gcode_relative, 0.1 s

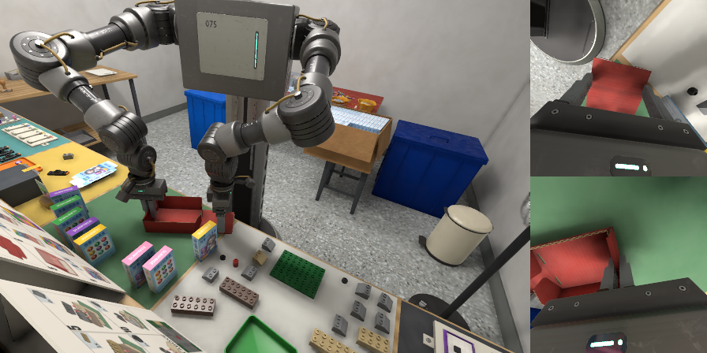R 443 -163 31, 0 0 -100, 23 -97 0, 6. L 391 55 21, 0 0 -100, 97 23 0, 87. Base. Camera 935 256 592, -81 -11 -57, -20 98 8

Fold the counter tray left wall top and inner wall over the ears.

T1 G91 G1 X0.0 Y0.0 Z0.0 A0.0 B0.0 C0.0 S6.2
T2 G91 G1 X-1.0 Y4.4 Z-0.7 A0.0 B0.0 C0.0 S110.0
